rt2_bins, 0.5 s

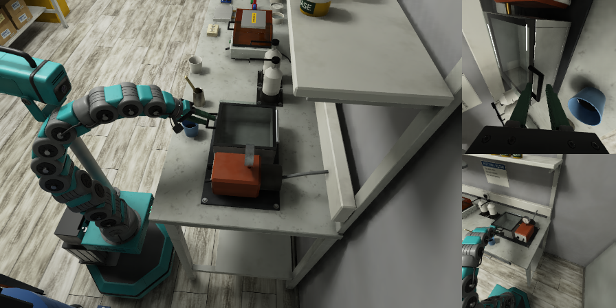R 450 247 966, 67 35 -65, -69 0 -72, 28. Camera 584 -464 1715, -4 60 -80, 100 9 1

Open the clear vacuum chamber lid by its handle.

0 128 128 128 127 128 128 210
